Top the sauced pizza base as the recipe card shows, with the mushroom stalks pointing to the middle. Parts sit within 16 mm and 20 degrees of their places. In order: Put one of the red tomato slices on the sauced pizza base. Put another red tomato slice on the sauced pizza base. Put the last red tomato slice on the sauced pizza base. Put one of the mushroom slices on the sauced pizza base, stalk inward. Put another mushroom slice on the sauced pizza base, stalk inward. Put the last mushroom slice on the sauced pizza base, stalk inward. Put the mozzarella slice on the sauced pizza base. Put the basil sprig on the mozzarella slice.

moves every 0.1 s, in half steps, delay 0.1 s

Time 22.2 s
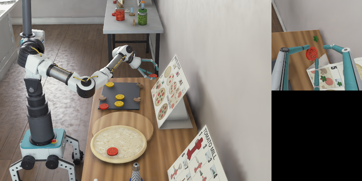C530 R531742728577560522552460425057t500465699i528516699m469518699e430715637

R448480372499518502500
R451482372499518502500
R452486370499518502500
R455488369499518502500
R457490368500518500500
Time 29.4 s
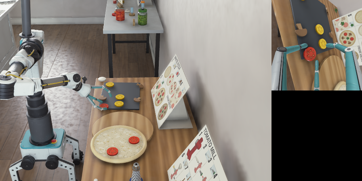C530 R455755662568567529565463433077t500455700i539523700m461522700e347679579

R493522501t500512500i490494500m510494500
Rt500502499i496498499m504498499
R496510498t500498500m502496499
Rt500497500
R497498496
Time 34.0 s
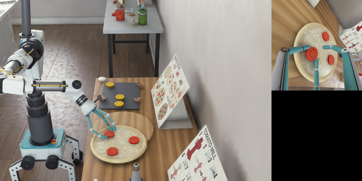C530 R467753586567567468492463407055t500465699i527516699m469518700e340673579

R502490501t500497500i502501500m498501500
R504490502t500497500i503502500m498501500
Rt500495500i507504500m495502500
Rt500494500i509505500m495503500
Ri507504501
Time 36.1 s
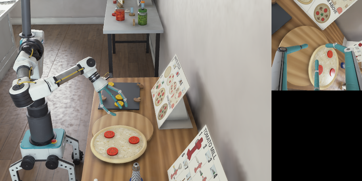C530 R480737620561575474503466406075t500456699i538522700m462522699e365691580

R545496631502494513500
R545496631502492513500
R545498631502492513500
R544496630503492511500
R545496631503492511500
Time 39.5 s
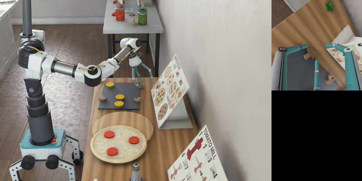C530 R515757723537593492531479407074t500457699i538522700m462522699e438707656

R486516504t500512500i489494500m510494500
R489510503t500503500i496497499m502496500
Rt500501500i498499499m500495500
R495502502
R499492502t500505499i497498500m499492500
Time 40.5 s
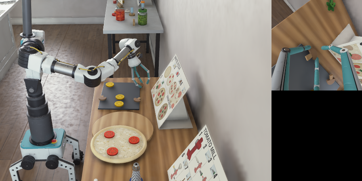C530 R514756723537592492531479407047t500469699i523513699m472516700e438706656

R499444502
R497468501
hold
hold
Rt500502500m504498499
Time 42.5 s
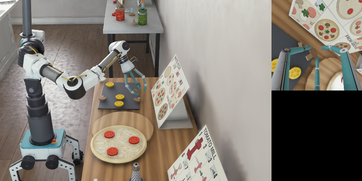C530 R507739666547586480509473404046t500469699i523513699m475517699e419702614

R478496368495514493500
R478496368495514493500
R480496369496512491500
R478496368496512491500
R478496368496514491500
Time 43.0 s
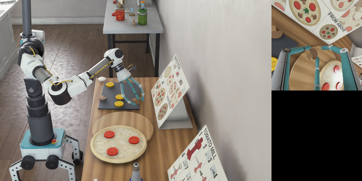C530 R504739637550582473498470405046t500469699i523513699m475517699e403700598

R478496368496514491500
R480498369494514490500
R478496368494512490500
R478498368493512492500
R478496368493514492500
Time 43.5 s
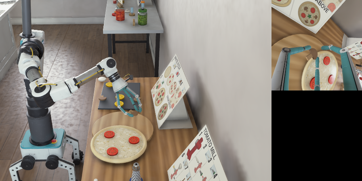C530 R500739608553578466487468406045t500469699i523513699m475517699e386697588

R480498369493514492500
R480500369494514490500
R478504368496514491500
R478508368496514491500
R480522376493512492500
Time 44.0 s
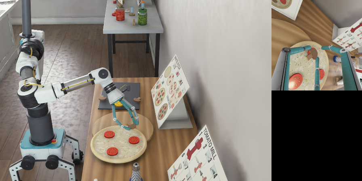C530 R496739579554573457475465410045t500469699i523513699m475517699e372693582

R482538386493510492500
R484554412494508494500
R488558441
R493552471
R497540489498502499500
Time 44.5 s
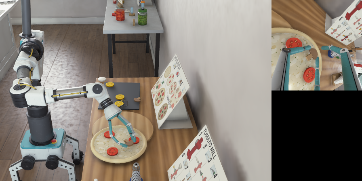C530 R493747556554569451467464413045t500469699i523513699m475517699e365691580

R497526496t500501500m501499500
R497514501t500501500m500500501
R499502502t500499500i501501500m499500500
R500492500t500498500i502501500m499501500
R501488498t500497500i503502500m498501499
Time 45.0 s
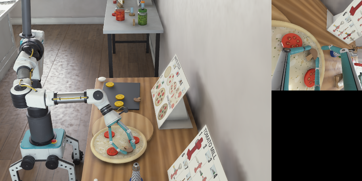C530 R493753554553568450466463413046t500469699i523513699m474518700e365692580

Rt500496500i503502500m497501500
R499492502t500492500i510506500m492503500
Rt500493500i510506500
Rm494501500
hold
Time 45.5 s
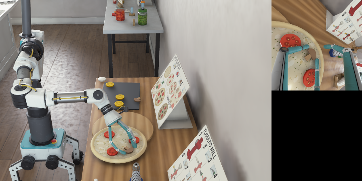C530 R493752554553568450466463413065t500460699i533519699m467521699e365692580

Rt500499500
hold
R498488504
R498474504
R500452513500496500500
R500430530500490500500
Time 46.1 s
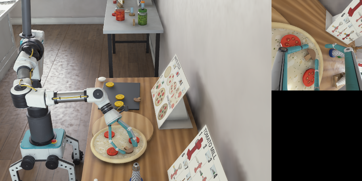C530 R493750554553568450467463413069t500459699i535521699m465521699e365692580

R502424556500480500500t500497500i503502500m497502500
R504432586500470500500
R507452613500460500500
R510472630500454500500
R509486636500452500500
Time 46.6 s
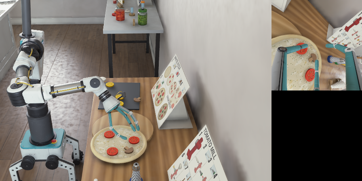C530 R495738570562568461483463409076t500456699i538522699m462522699e363689580

R508494638500452500500
R509496636503452499500
R509496636503452499500
R509496636502452501500
R509496636500450500500
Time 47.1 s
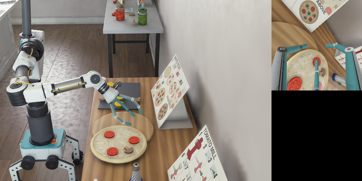C530 R498737600571568485515463408076t500456699i538522699m462522699e362689580

R510498637500450500500e525510504
R509498636500452500500e530514507
R510498637501452498500
R509500636500452500500
R509502636502452501500
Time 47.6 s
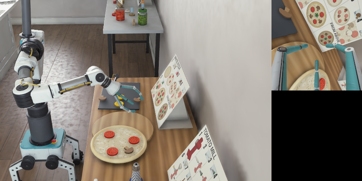C530 R500737630572568510546463419076t500456699i538522699m462522699e368692581

R510504637502452501500
R510508637503452499500
R511514635501452498500
R510522633501452498500
R509532627500454500500
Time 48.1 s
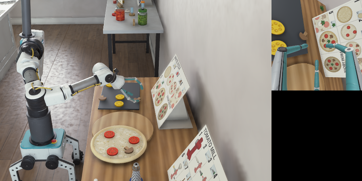C530 R502739660564568534571463440076t500456699i538522699m462522699e380700586

R508540611500460500500e556538535
R505542589500470500500
R505532559501480498500
R500518534
hold
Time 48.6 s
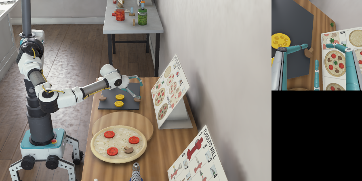C530 R503747680554568549583463459076t500456699i538522699m462522699e392707593

hold
hold
hold
R503516499500498500500
R509536496
R508546498
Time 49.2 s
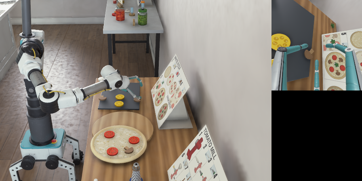C530 R503749681554568550584463460076t500456699i538522699m462522699e392708593

R504544497t500503500i498498500m502498500
R496534498t500508500i493496500m507496500
R494530499t500512500i490494500m510494500
R495520497t500512500i490494500m510494500
Rt500501500i498499500m502499500
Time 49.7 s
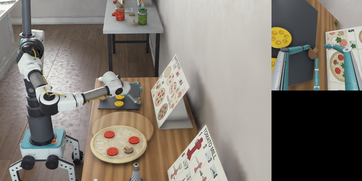C530 R504757680554568550584463460056t500467699i530517699m469518699e392712594

R496510498497500501500t500499500i499500500m502497500
R498508499m502496499
R498498499t500501500i497498500m505495499
R498486499
R498466499
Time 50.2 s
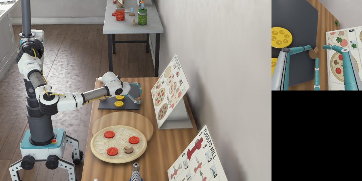C530 R504758680553568550584464460052t500469699i528516699m471519699e391712594

R497444501
R496424503m502496500
R496422503
R498442504
R498468504
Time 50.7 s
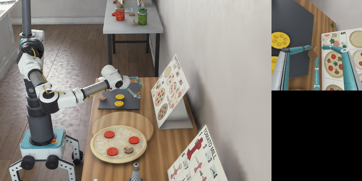C530 R504747680553568550584463460050t500468699i526515699m471517700e392708593

hold
hold
hold
R486492475500504500500
R472486446500510500500
R459480412500516500500
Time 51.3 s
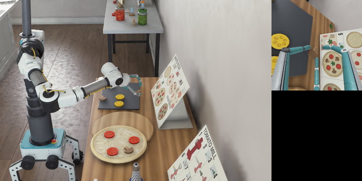C530 R504744679553568550584463460050t500468699i526515699m472517700e392707593

R449476396500520500500
R446480385500520500500
R445480382500522500500
R443484381500522500500
R443484381500522500500t500503500i499499500m503497499
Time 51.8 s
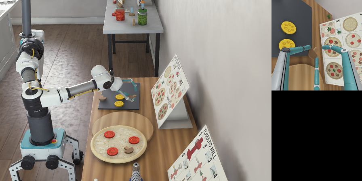C530 R495740657560568542578463449050t500468699i526515699m472516700e374698583

R444488379500522500500
R443490381500522500500
R444494379500522500500
R446496380500522500500e411430500
R446496380500522500500e416440505
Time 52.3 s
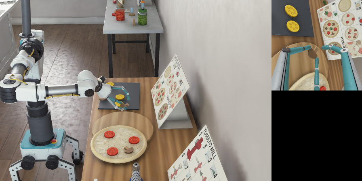C530 R484738630566568532568464437049t500469699i525514699m472516699e351682578

R445496382500522500500
R444496379500522500500
R444498379498522499500
R444498379498524499500
R443500381497524501500
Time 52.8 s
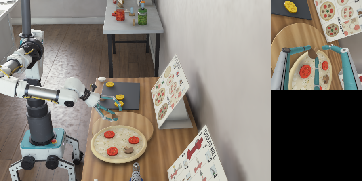C530 R473738604570568521557464427048t500469699i525514699m472516699e334670580

R445502382500524500500
R446512385500522500500
R452530395500520500500
R458548409500518500500
R471558439e488540496
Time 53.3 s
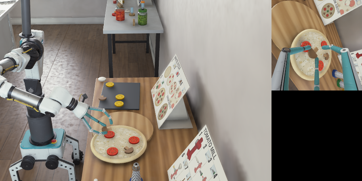C530 R462740578573568509545464418048t500469699i525514699m472516699e323667583

R482558465e497546494
R493548487498504499500e504542493
R496536498m502497500
R499520502t500501500m501499500
R498506504499500502500t500499500m499500500
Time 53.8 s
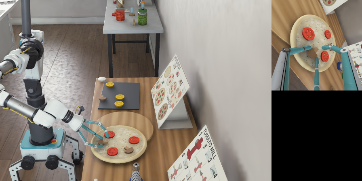C530 R458752569573568505540463416048t500469699i525514699m472516699e321674582

R501494503t500498500i501501500m499501500
R503488504t500498500i502501500m498501500
Rt500497500i503502500m498501500
Rt500495500i507504500m495503500
Rt500492500i509505500m493504500
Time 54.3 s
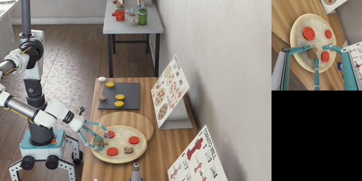C530 R459752569573569505540463416053t500466699i527515699m470518700e322674582

Rt500494500m495502500
Rm498501500
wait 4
R498494504
hold
hold
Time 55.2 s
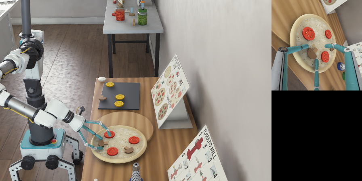C530 R459752569573569505540464416069t500459699i535520699m464521700e322674582

R499496502
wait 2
R500480504e498510499
R498464508500502500500
R499440520499510502500
R498430533500518504500t500503501i498499501m502498500
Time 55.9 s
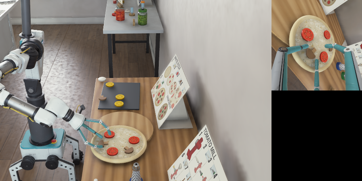C530 R459749569573569504540464416069t500459699i535520699m464521700e321674582

R498434551500528509500t500503500i496498500m504498499e516418513
R497448564502536513500t500501500i499500500m501499500e532402517
R498466576503542515500t500501500m501500500e546408516
R499478581503544515500i501500500e554434509
R501486582503546515500e560472498
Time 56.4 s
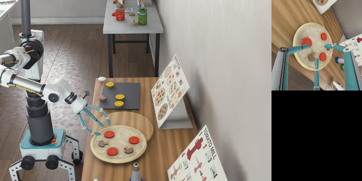C530 R458739580566574489522467408065t500461700i533520699m466519699e324656586

R501488578504548514500
R501490575506548514500
R500494572507548513500
R499494574507548513500
R499496574507548513500
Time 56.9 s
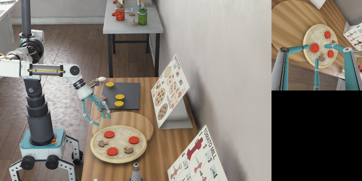C530 R457738595551581472494471404064t500462700i534519699m467519699e338655584

R498496567508544511500
R495498556509540509500
R493498551507538508500e603704507
R492498557509540509500e615676527
R497496569508540511500e621618537
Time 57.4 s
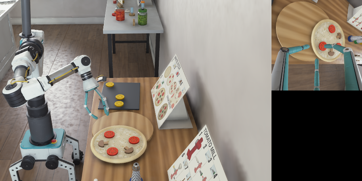C530 R456738606536586465468476408064t500462700i534519699m467519699e358690579

R499494570509540509500e606544534
R497494564507536508500e579482522
R494494558508536506500e560444514
R493498560510536507500e550434509
R493500564512540507500e551436514
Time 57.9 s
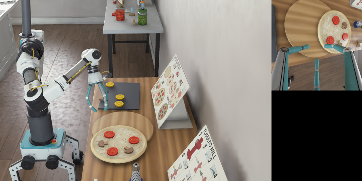C530 R455738620520591463445479419064t500462700i534519699m467519699e380700586

R492500570513542505500e553444519
R490500574514546503500e553454524
R491500577514546503500e552466526
R491502579516546504500e548472526
R493502580517546502500e543472525
